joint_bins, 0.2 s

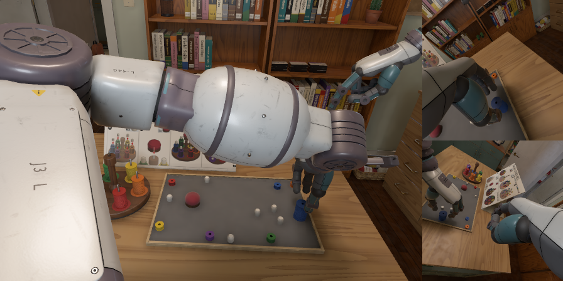R joints 131 53 -74 86 111 -78 -32, 802 -261 251, 0 0 -100, 39 92 0, 0, tips 44 96 117, 40 136 150, 8 50 80. L joints 144 24 -106 119 61 -75 95, 671 -88 80, 1 0 -100, -99 12 -1, 46, tips 21 -25 153, 33 -91 155, 9 -91 155. Torso joints 280. Camera 181 204 530, 86 -10 -50, -10 -99 3

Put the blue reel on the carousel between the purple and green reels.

128 128 128 128 128 128 128 0 128 128 128 128 128 128 128 128 128 127 128 127 128 126 128 129 97 128 128 128 128 128 128 128 128 128 128
